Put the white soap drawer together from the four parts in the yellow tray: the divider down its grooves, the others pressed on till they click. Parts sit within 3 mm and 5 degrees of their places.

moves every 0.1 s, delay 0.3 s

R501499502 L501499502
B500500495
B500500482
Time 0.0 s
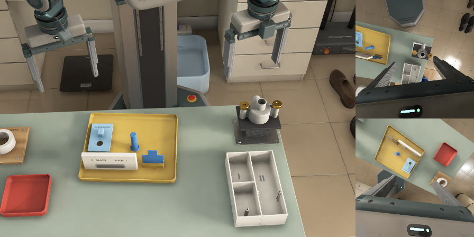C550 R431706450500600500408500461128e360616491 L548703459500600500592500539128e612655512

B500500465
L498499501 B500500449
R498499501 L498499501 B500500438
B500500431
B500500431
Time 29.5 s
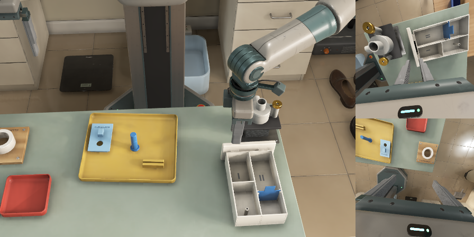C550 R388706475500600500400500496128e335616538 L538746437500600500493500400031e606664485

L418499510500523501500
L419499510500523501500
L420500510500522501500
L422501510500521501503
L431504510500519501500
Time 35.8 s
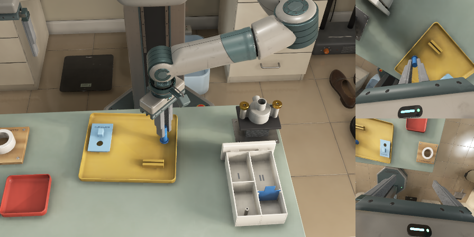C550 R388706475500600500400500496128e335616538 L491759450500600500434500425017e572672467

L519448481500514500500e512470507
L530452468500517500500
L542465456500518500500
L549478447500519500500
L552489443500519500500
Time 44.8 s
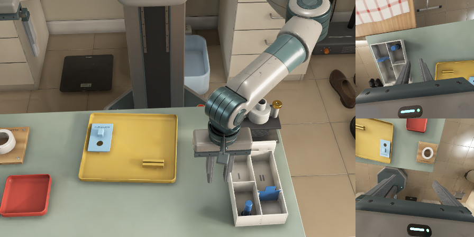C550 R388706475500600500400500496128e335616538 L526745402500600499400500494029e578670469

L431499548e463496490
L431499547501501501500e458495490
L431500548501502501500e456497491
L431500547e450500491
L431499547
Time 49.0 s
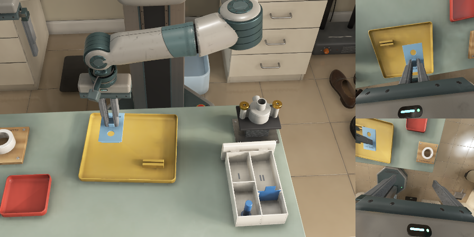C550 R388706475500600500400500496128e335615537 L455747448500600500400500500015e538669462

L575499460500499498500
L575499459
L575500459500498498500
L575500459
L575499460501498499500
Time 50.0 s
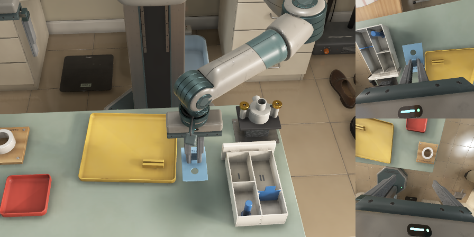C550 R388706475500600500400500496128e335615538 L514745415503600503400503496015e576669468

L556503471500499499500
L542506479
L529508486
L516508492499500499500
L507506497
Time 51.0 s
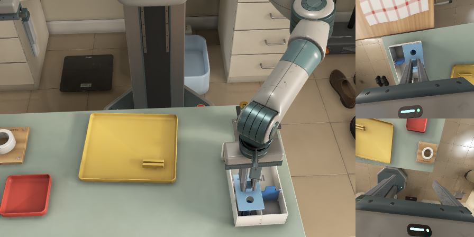C550 R388706475500600500400500496128e335616538 L545748398505600503400505494015e582672470

hold
hold
L500499502
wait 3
L501501501
L501504502
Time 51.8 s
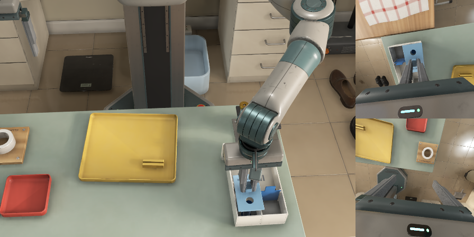C550 R388706475500600500400500496128e335615538 L545749398505600503400505494015e582672470

L501506502
L501507503501500500500
L501507502
L500507502
L500507501
L500506501
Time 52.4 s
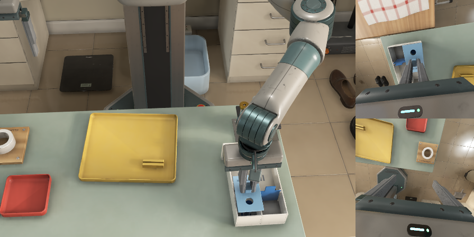C550 R388706475500600500400500496128e335615538 L545750398505600503400505494015e582673470

L501506501
L500504500
L500503500499500502500
L500502500497500504500
L501502501496500505500
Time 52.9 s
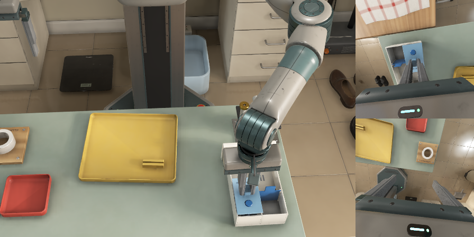C550 R388706475500600500400500496128e335615538 L545754398505600504400505494015e581675470

L501503502
L501504502498500503500
L501505502
L501506501
L500506501
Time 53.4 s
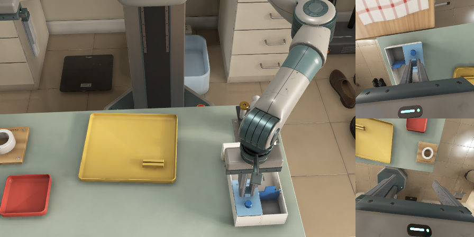C550 R388706475500600500400500496128e335616538 L545755398501600501400501494015e584676471

L500507501
L500509502
L501512502
L501514502
L501516502
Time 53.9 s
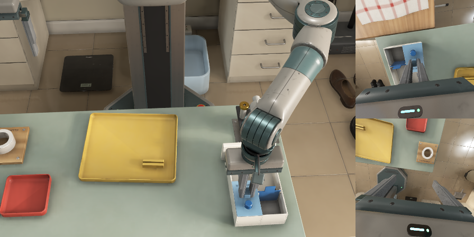C550 R388706475500600500400500496128e335615538 L545757398500600500400500494015e585677472

L501518502
L501500501
hold
hold
hold
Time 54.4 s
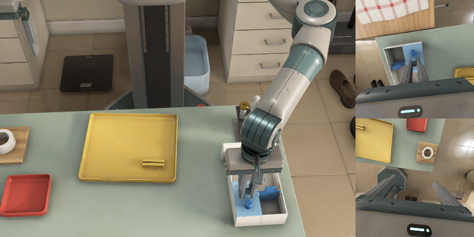C550 R388706475500600500400500496128e335615537 L545757398500600500400500494015e585678472

hold
hold
L501500503500500500510
hold
hold
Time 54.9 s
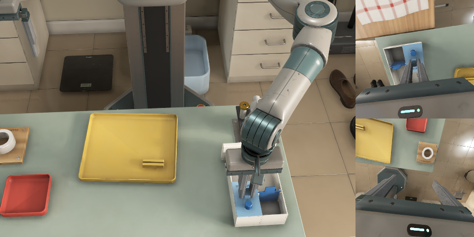C550 R388706475500600500400500496128e335616538 L545757397500600500400500494015e585677472

hold
L501496501
L501488501
L500476501500500500507
L500463502
L498454507500500500516
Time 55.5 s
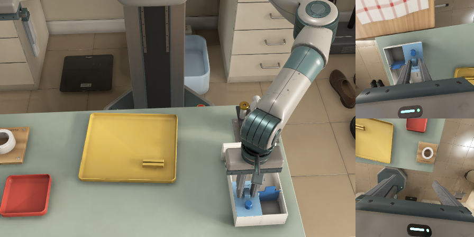C550 R388706475500600500400500496128e335615538 L545757398500600500400500494025e586677472

L496448515
L494449522500500500512
L492456528
L492466529
L492475525
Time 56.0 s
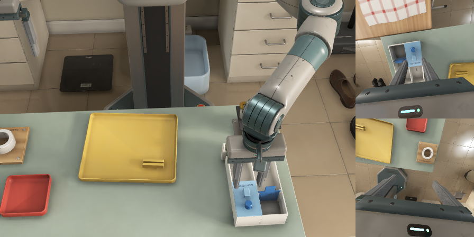C550 R388706475500600500400500496128e335615538 L544744399500600500400500494048e587670473

L495483519
hold
hold
hold
hold
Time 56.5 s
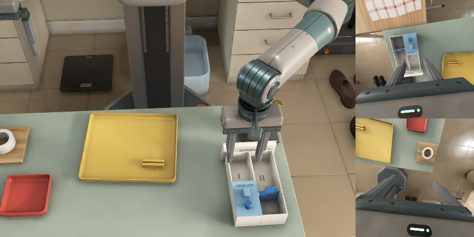C550 R388706475500600500400500496128e335615538 L541731408500600500400500494060e593663477

hold
hold
hold
hold
hold
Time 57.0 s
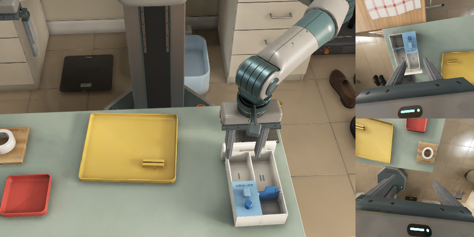C550 R388706475500600500400500496128e335615538 L541730410500600500400500494060e594662477

hold
hold
hold
hold
hold
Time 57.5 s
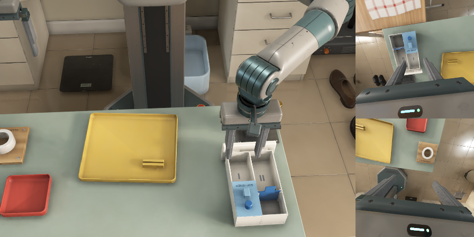C550 R388706475500600500400500496128e335615538 L541730410500600500400500494060e594662477

done
